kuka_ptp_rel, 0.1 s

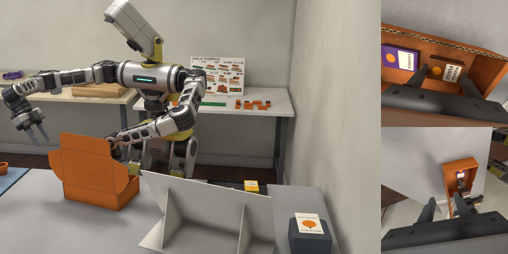R joints 85 44 -78 68 114 -84 -69, 544 -210 247, -2 55 -84, -100 -4 -1, 45. L joints 78 16 -106 86 75 -70 76, 443 31 32, 6 0 -100, -2 100 0, 74. Torso joints 432. Base. Camera 1627 872 853, -86 -37 -36, -39 92 0

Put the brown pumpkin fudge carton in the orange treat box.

L: PTP_REL {A1 -0.15, A2 -0.15, A3 -0.24, A4 -0.26, A5 -0.07, A6 0.29, A7 0.00}
L: GRIP(64.3)
